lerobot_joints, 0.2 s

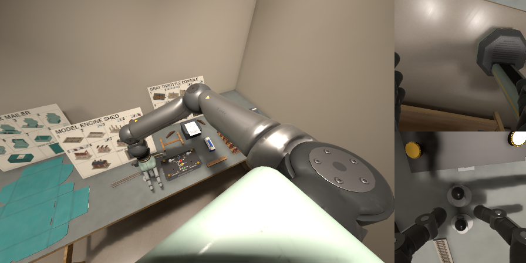R joints 84 8 -113 81 -67 -3 -5, 515 -21 57, 1 -2 -100, -98 19 -1, 30, tips 0 -25 145, 23 103 129, 0 23 147, -23 98 133. L joints 12 146 -26 128 -48 37 -146, 317 484 384, 0 0 -100, 0 -100 0, 126, tips 0 76 145, 23 -74 147, 0 -74 147, -23 -74 147. Torso joints 868. Base. Head -34 49. Camera 119 -42 742, 54 -37 -75, -57 -82 0
{"right_j1.pos": 84.1, "right_j2.pos": 8.3, "right_j3.pos": -112.5, "right_j4.pos": 81.3, "right_j5.pos": -66.6, "right_j6.pos": -3.3, "right_j7.pos": -5.3, "right_grip.pos": 24, "right_thumb_x.pos": 0.0, "right_thumb_y.pos": -25.0, "right_thumb_z.pos": 144.7, "right_index_x.pos": 23.0, "right_index_y.pos": 102.5, "right_index_z.pos": 129.1, "right_middle_x.pos": 0.0, "right_middle_y.pos": 23.0, "right_middle_z.pos": 146.6, "right_ring_x.pos": -23.0, "right_ring_y.pos": 97.8, "right_ring_z.pos": 133.3, "left_j1.pos": 12.4, "left_j2.pos": 145.6, "left_j3.pos": -25.5, "left_j4.pos": 128.4, "left_j5.pos": -47.7, "left_j6.pos": 37.2, "left_j7.pos": -146.3, "left_grip.pos": 100, "left_thumb_x.pos": 0.0, "left_thumb_y.pos": 75.7, "left_thumb_z.pos": 144.9, "left_index_x.pos": 23.0, "left_index_y.pos": -74.1, "left_index_z.pos": 146.5, "left_middle_x.pos": 0.0, "left_middle_y.pos": -74.1, "left_middle_z.pos": 146.5, "left_ring_x.pos": -23.0, "left_ring_y.pos": -74.1, "left_ring_z.pos": 146.5, "t1.pos": 867.7, "forward.pos": 0.0, "left.pos": 0.0, "turn_left.pos": 0.0, "pan.pos": -34.5, "tilt.pos": 48.7}

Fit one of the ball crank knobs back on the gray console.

{"right_j1.pos": 82.8, "right_j2.pos": 7.8, "right_j3.pos": -113.2, "right_j4.pos": 79.6, "right_j5.pos": -65.5, "right_j6.pos": -3.8, "right_j7.pos": -6.3, "right_grip.pos": 24, "right_thumb_x.pos": 0.0, "right_thumb_y.pos": -25.3, "right_thumb_z.pos": 144.7, "right_index_x.pos": 23.0, "right_index_y.pos": 101.8, "right_index_z.pos": 129.8, "right_middle_x.pos": 0.0, "right_middle_y.pos": 23.1, "right_middle_z.pos": 146.7, "right_ring_x.pos": -23.0, "right_ring_y.pos": 103.9, "right_ring_z.pos": 127.3, "left_j1.pos": 12.3, "left_j2.pos": 145.6, "left_j3.pos": -25.5, "left_j4.pos": 128.4, "left_j5.pos": -47.7, "left_j6.pos": 37.2, "left_j7.pos": -146.3, "left_grip.pos": 100, "left_thumb_x.pos": 0.0, "left_thumb_y.pos": 75.7, "left_thumb_z.pos": 144.9, "left_index_x.pos": 23.0, "left_index_y.pos": -74.1, "left_index_z.pos": 146.5, "left_middle_x.pos": 0.0, "left_middle_y.pos": -74.1, "left_middle_z.pos": 146.5, "left_ring_x.pos": -23.0, "left_ring_y.pos": -74.1, "left_ring_z.pos": 146.5, "t1.pos": 867.6, "forward.pos": 0.0, "left.pos": 0.0, "turn_left.pos": 0.0, "pan.pos": -34.5, "tilt.pos": 48.7}
